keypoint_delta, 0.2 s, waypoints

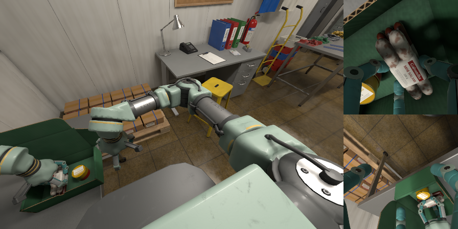R -221 483 225, -23 97 8, -69 -10 -72, 104, tips 0 -59 146, 52 31 147, -51 30 147. L -498 605 156, -2 100 5, -91 0 -42, 45, tips 0 39 147, 21 -16 145, -20 -16 146. Base. Camera 647, 0 75 67, 100 0 0

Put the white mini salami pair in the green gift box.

R500500500504501504498500498t500500500i500500500m500500500 L501507499513499507486499494t500488497i495508497m505509497 B500500500
